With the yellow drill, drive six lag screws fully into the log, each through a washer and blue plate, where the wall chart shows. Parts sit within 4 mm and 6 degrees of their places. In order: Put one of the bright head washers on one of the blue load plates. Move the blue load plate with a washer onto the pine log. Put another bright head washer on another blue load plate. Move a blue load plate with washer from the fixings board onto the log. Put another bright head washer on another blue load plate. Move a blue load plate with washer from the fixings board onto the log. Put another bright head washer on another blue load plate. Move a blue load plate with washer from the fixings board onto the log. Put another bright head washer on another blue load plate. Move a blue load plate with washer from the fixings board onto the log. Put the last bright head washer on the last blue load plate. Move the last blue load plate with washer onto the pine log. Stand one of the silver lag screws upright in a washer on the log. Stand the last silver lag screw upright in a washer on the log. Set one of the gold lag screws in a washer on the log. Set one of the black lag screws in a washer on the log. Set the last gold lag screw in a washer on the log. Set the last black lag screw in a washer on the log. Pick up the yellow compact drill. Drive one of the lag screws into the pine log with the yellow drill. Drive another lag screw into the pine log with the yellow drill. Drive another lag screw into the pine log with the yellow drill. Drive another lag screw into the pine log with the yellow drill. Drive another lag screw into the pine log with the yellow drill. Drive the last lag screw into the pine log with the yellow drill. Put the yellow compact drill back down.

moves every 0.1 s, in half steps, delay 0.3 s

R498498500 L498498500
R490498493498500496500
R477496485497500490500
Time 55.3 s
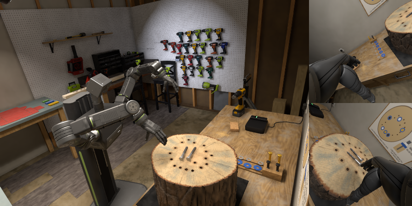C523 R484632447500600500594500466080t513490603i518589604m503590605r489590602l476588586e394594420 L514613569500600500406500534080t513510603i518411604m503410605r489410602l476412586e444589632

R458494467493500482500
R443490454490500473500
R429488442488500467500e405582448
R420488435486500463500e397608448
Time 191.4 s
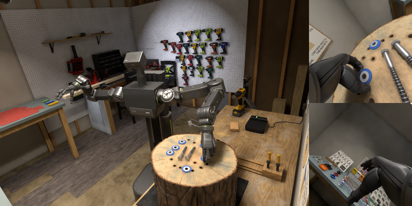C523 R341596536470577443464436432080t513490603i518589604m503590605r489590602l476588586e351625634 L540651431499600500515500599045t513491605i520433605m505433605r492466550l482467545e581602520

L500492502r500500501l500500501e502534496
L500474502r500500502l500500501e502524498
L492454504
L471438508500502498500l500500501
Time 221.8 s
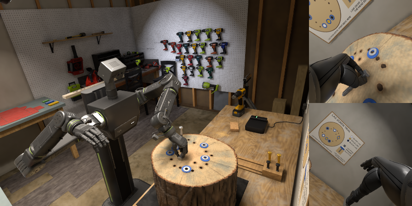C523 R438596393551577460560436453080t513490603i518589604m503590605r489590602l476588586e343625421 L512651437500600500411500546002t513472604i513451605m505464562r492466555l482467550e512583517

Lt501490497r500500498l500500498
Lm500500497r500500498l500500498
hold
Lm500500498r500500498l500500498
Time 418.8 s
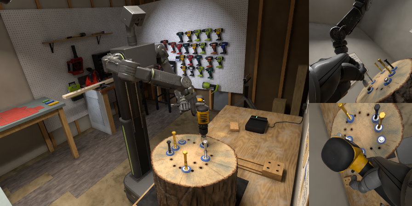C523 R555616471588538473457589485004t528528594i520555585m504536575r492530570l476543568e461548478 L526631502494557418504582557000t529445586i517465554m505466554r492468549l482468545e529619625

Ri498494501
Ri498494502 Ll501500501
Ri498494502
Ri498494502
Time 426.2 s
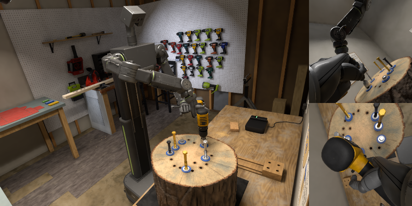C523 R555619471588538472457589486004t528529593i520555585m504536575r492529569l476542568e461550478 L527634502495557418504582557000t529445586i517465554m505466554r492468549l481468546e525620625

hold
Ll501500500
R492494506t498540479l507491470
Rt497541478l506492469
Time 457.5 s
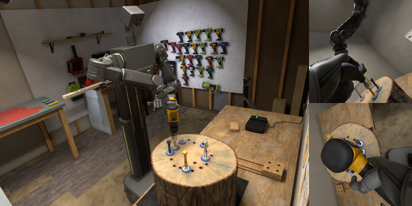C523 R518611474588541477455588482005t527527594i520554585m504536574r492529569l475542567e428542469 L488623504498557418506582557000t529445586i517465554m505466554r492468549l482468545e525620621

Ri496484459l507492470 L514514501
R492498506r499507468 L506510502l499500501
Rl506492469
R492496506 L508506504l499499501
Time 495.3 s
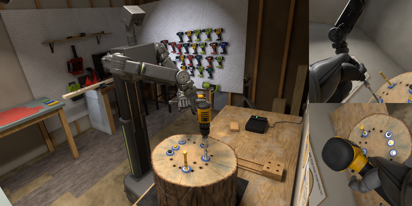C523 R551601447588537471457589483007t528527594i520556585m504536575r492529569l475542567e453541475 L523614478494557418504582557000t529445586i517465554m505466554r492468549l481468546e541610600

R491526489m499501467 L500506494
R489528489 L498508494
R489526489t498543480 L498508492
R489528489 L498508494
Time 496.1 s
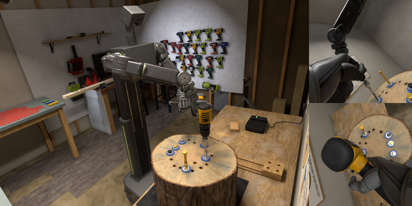C523 R551603447588539471455588482007t528525595i520555585m504536574r492529569l475542567e455542475 L523616478495557418504582557000t529445586i517465554m505466554r492468549l482468546e539610600

R487526489t497544479 L500512494
R487524489t499544479m500501467 L502512496l499500500
R486522493t499543479 L502514496
R486518493t499543478 L504516498
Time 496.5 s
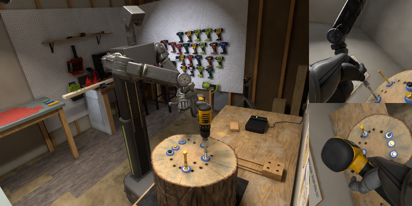C523 R551605447588539472455587482007t527525595i520555585m504536575r492529569l475542567e455543476 L522617478495557418504582557000t529445586i517465554m505466554r492468549l482468546e537612600

R488516495t498545477 L504516498
R488514495 L506516498
R488512497 L506516500
R488508497 L508516500l500501500
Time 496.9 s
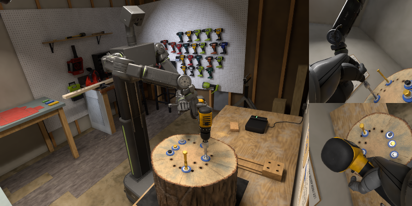C523 R551607447588540474455588482007t528526594i520555585m504536575r492529569l475542567e455544475 L522620478496557418505582557000t529445586i517465554m505466554r492468549l482468545e535613600

R488506497 L510516501
R488504497 L512516501
R488502499 L512518503
R488498499 L514516503l499500501
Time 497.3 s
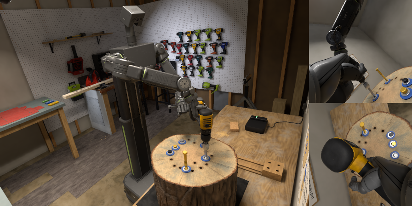C523 R551609447588540476455587481007t527526594i520555586m504536575r492529569l474542567e455545475 L521622477497557418505582557000t529445586i517465554m505466554r492468549l482469545e533614600

R490496499l507492471 L516514503
R490494499 L516512505
R490494499 L518512505
R490492499t498544478 L518510505l499499500
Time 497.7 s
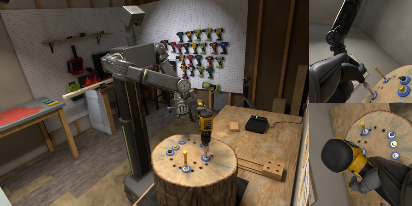C523 R551612447589540478456587481007t527526594i520555586m504536575r492529569l474543567e455547475 L520624477498557418506582557000t529445586i517465554m505466554r492468549l482469546e530616601

R490492499 L516508505
R490494501m499501467l506492471 L510506505l499499500
Rt499543478 L506504504
R488494501 L508504504
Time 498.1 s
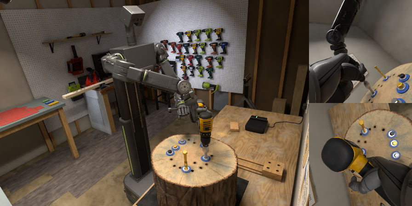C523 R551613447588540475456588483007t526526594i520555585m504536575r492529569l475543567e455547475 L522626477498557418505582557000t529445586i517465554m505466554r492468549l482468546e529616601

R490494503t500542479 L506504506l499501500
R492496506 L504504506
R492496504t498542480 L504504506
Rt498541480 L506504506
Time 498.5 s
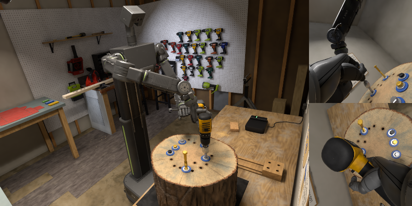C523 R551613447589538474457589483006t527526594i520555586m504536575r492529569l475543567e455547475 L522627477496557418505582557000t529445586i517465554m505466554r492468549l481468546e528617601

R490496501t498542479 L512504507l500500501
Rt499542480r498506468 L508504506
R490496503t498543479 L506504506
L508504506
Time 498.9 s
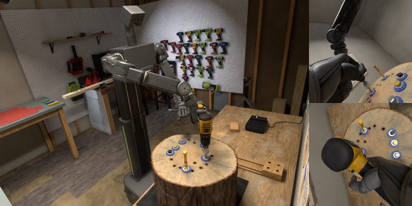C523 R551614447589539475456588483006t528527594i520555585m504536575r492529569l475542567e455548475 L522628477497557418505582557000t529445586i517465554m505466554r492468549l481469546e527617601

R488496501t498542479 L512506505
R490496503t499543478
R490498501t498542480r499506468 L508504504
R488496501t498542480 L512504505l499500500
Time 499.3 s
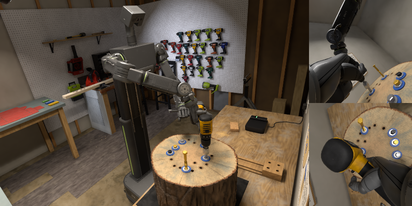C523 R551615447589539475457588483007t527526594i520555586m504536575r492529569l475543567e456548475 L521629477497557418505582557000t529445586i517465554m505466554r492468549l481469546e526618601

R488496499t499541480 L518506507
Rt499543479 L518506507
R490496501l507492471 L516506507l500500499
R488494501i495483457r500506468 L512506505
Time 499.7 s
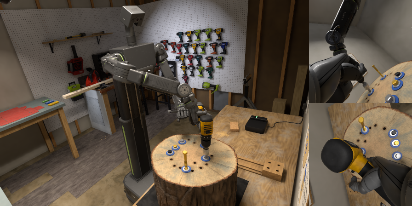C523 R551616447589539477456588482007t527526594i520555586m504536575r492529569l475543567e456549476 L520629477498557418506582557000t529445586i517465554m505466554r492468549l481469546e524618601

R488496501 L512506505
L512506505
R488494499m500501466 Ll500500501
R488494501 L516506507
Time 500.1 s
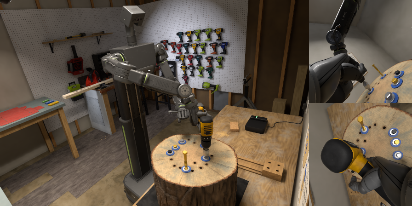C523 R551617447589539476456588482007t527526594i520555586m504536575r492529569l474543567e456550476 L521631477497557418506582557000t529445586i517465554m505466554r492468549l482468545e523618601

R490494501t499543479l506492471 L512504507l499500501
R488494501 L514506505
R486494499r499506468
R486494501 L514504505l499500501
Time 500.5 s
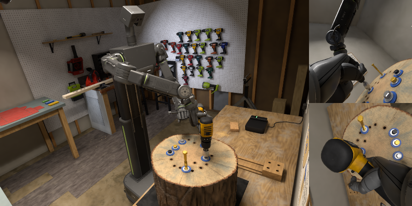C523 R551618447589540477456588481007t527526594i520555586m504536575r492529569l474543567e457550476 L520631477498557418506582557000t529445586i517465554m505466554r492468549l483468545e522619601

R486494501t499543480 L512504507
Rt498543478
Rt497543480
Rt498544477
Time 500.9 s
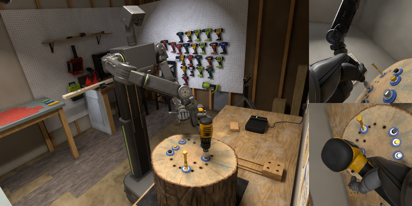C523 R551619447589539475456588482007t528526594i520555586m504536575r492529569l475542567e456551476 L521632477498558418506582557000t529445586i517465554m505466554r492468549l482468546e522619600

Rt498543478r499505469
Rt498544477m499501467l506492471
R488490503t499543478
hold
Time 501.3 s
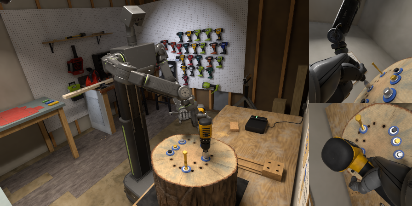C523 R551619447588538474457589483007t527526594i520555586m505536575r492529569l475542567e456551476 L522633477497557418505582557000t529445586i517465554m505466554r492468549l482468546e522619600

Ll500500499
Rt499543479
hold
Rr499507468
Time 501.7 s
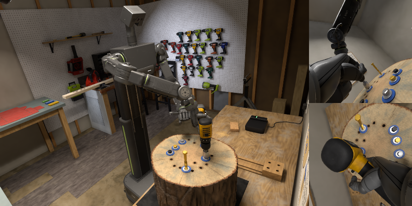C523 R551619447589537473457589484006t527527594i520555586m504536575r492529569l475543567e456551476 L522633477495557418505582557000t529445586i517465554m505466554r492468549l482468546e522619600

Rt498543479
Rt498544477
Rl507492471 Ll501500500
hold
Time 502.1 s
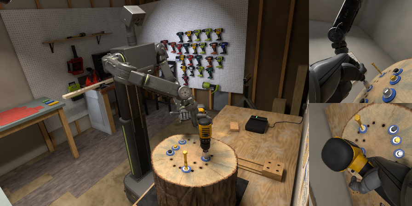C523 R551619446588537471458589485007t527526594i520555585m504536575r492529569l475542567e456551476 L523633477495557418504582557000t529445586i517465554m505466554r492468549l481468545e522619600

Rt499543478
Rt499543479
Ll500501501
Rt498543478
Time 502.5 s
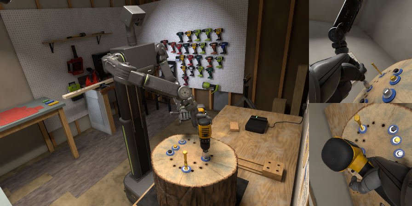C523 R551619446588537471458589485006t527527594i520555585m504536575r492529569l475542567e456551476 L522633477494557418504582557000t529445586i517465554m505466554r492468549l482468545e522619600

Rt498543479
hold
hold
Rl506492471 Ll500499500
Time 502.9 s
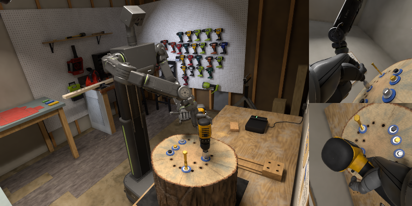C523 R551619446588537471458589485006t527526594i520555585m504536575r492529569l475542567e456551476 L522633477494557418504582557000t529445586i517465554m505466554r492468549l482469546e522619600

hold
Rt498543478
Rt498544478r499505470 L498498504
R492492506r499505469 L498500504
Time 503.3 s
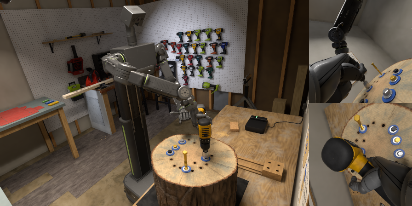C523 R551619446588537471458589485007t527526594i520555585m504536575r492529569l475542567e456551476 L522633477494557418504582557000t529445586i517465554m505466554r492468549l482469546e522619600

R492494506t499543478
Rt498544477r499507468 L500500506
Rt498544478
Rt498543478
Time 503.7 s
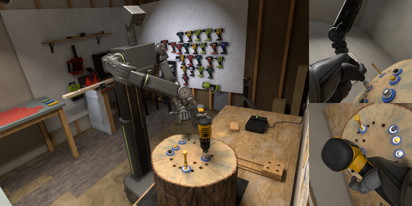C523 R551620447589537473457589484007t527526594i520555586m504536575r492529569l475542567e456551476 L522633477495557418504582557000t529445586i517465554m505466554r492468549l482468546e522619600

Rt499543479r499505469l507492471
R490490505t499543478 Ll499500500
Rt500542479
Rt499541480
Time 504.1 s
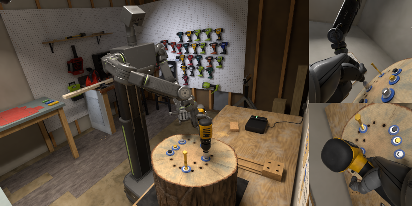C523 R551620447589538473457589484006t526526594i520555586m504536575r492529569l475543567e456551476 L522633477495557418505582557000t529445586i517465554m505466554r492468549l482468546e521619600

Rr499507468
Rr499505469
Rt497544478r499507468l506492471
Rt497543480r499505469 Ll501500500
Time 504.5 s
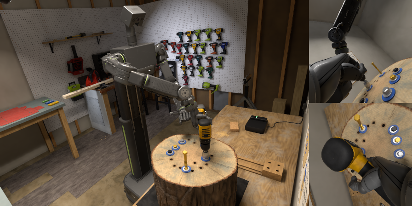C523 R551620446588537471458589485006t528526594i520555586m504536575r492529569l475542567e456551476 L523633477495557418504582557000t529445586i517465554m505466554r492468549l481468546e522619600

Rt498543479r499507468
Rt498543478r499505469
Rr499507468
Rt499542479r499505470
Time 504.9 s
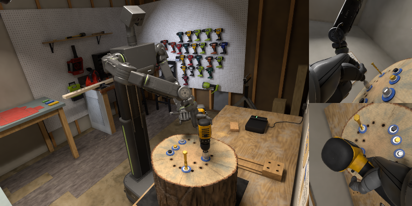C523 R551620446588537471458589485007t527526594i520555586m504536575r492529569l475542567e456551476 L522633477495557418504582557000t529445586i517465554m505466554r492468549l482468546e522619600

Rt499541481r499507469
Rt499541480r499506470 Ll500501500
Rr499505469
Rt498543479r499507468
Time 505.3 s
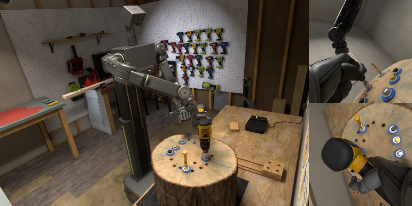C523 R551620446588537471458589485006t527526594i520555586m504536575r492529569l475542567e456551476 L522633477494557418504582557000t529445586i517465554m505466554r492468549l482468546e522619600

Rr499505469
Rt498542479r499507468l507492471
Rr499505469
Rt498543478r499507468 Ll500499499
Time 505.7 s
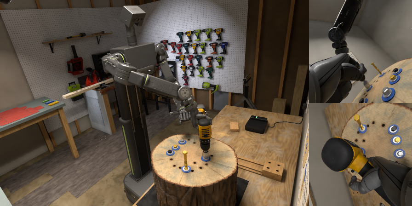C523 R551620446588537471458589485006t528526594i520555586m504536575r492529569l475542567e456551476 L522633477494557418504582557000t529445586i517465554m505466554r492468549l482469546e522619600

Rt498543479r499505469 L498498504
Rt498542478r499507468
Rt499541480r499505469l506492471
R492492506r499507469 L498498504
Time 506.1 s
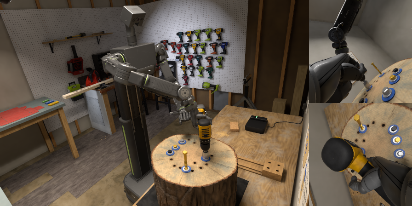C523 R551620446588537471458589485006t527527594i520555586m504536575r492529569l475542567e456551476 L522633477494557418504582557000t529445586i517465554m505466554r492468549l482468545e522619600

Rr499505470 Ll500500501
Rr499507469 L498498504
hold
Rt497542479r499505469
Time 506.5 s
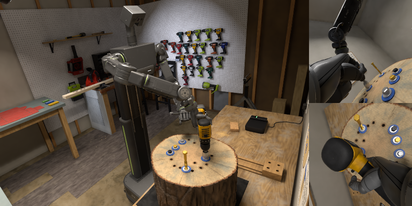C523 R551620447589537473458589484006t528527594i520555586m504536575r492529569l475543567e456551476 L521634477494557418505582557000t529445586i517465554m505466554r492468549l482468545e521619600

Rt497542480r499507468l506492471
Rt498541480r499505469
Rr499507468
Rt499541481r499505469
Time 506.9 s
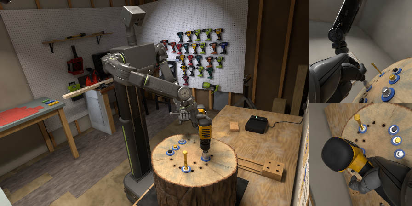C523 R551620447588538473457589484006t527527594i520555586m504536575r492529569l475542567e456551476 L522634477495557418504582557000t529445586i517465554m505466554r492468549l482468546e521619600

Rr499506470
Rt497543480r499507469l507492471
R492490507r499505470
Rt497542480r499507469 Ll500501500
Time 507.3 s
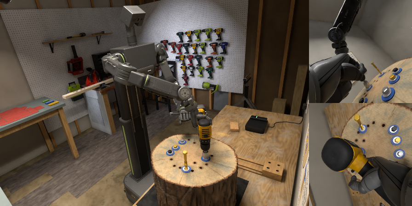C523 R551620446588537471458589485007t529526594i520555586m504536575r492529569l475542567e456551476 L522634477495557418504582557000t529445586i517465554m505466554r492468549l482468546e522619600

Rt498544477r499505469
Rr499507468
Rr499505469
Rr499507468l506492471
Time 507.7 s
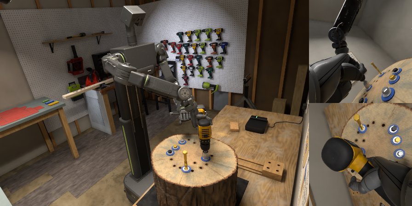C523 R551620446588537471458589485007t528526595i520555586m504536575r492529569l475542567e456551476 L522634477494557418504582557000t529445586i517465554m505466554r492468549l482469546e522619600

Rt498543479r499505469
Rr499506470 Ll500499500
Rt499541481r499507469
Rt498541481r499505470
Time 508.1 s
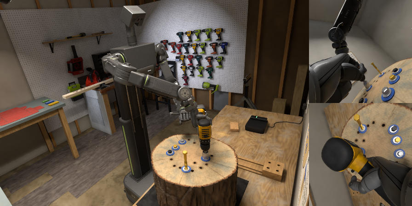C523 R551620446588537471458589485006t528527594i520555586m504536575r492529569l475542567e456551476 L522634477494557418504582557000t529445586i517465554m505466554r492468549l482469546e521619600

Rr499507469
Rt498542479r499505469
Rt498542480r499507468
R492488507t498542479r499505469 L498494504
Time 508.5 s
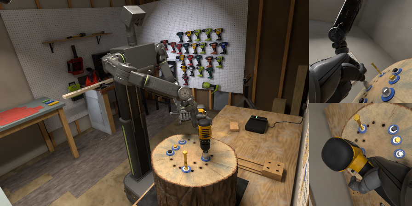C523 R551620446588537471458589485007t528526594i520555586m504536575r492529569l475542567e456551476 L522634477494557418504582557000t529445586i517465554m505466554r492468549l482468546e521619600

R492480507t497542479r499507468 L498488504
R492472506t498542480r499505469l507492471 L498480506
R494466506r499506470 L498474506
R496466506t497543478r499507469 L498476506
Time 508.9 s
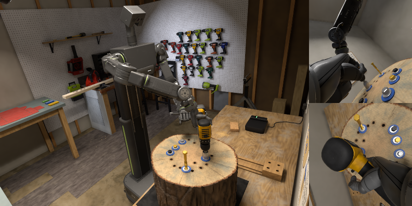C523 R551620446588537471458589485006t528526594i520555586m504536575r492529569l475542567e456551476 L522634477494557418504582557000t529445586i517465554m505466554r492468549l482468546e521619600

Rt497543479r499505470 L498482506
Rr499507469 Ll501501500
R496488506504498504500r499505469
Rt497543478r499507468 L498496504
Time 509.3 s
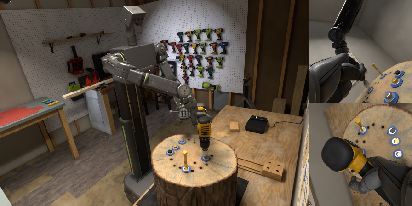C523 R550616446588537471457589485006t528527594i520555586m504536575r492529569l475542567e455549475 L522630477494557418504582557000t529445586i517465554m505466554r492468549l482468546e525618601

Rt499542479r499505469l506492471 Ll500499500
Rr499507468
Rt499541480r499505469
Rt498541481r499506470
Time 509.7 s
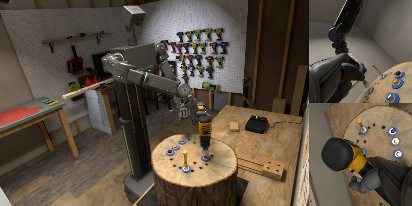C523 R551616446588537472458589484006t527527594i520555586m504536575r492529569l475542567e455549475 L522630477494557418504582557000t529445586i517465554m505466554r492468549l482469546e525618601

Rt496543479i496481460r499505469
Ri497481480m500498472 Ll499500500
Ri498494502 Ll499501500
Ri498494502
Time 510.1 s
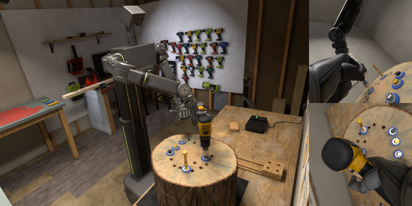C523 R551616446588537472458589484006t528526594i520555586m504536575r492529569l475542567e455549475 L522630477494557418504582557000t529445586i517465554m505466554r492468549l482468546e525618601

Rt498543478i498494502
Ri498494502
Rt498542479i499494502m500495481
hold
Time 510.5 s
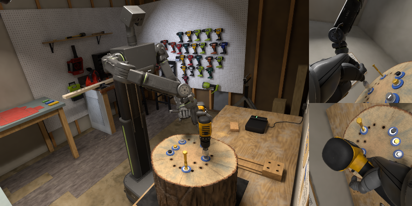C523 R551616446589537472458589484008t527527594i518560590m505536575r492529569l475542567e455549475 L522630477494557418504582557000t529445586i517465554m505466554r492468549l481469546e525618601

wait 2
Ri500494502
Ri501494502m500495486
Ri501494503
Ri502494503
Rt498544478i501494503
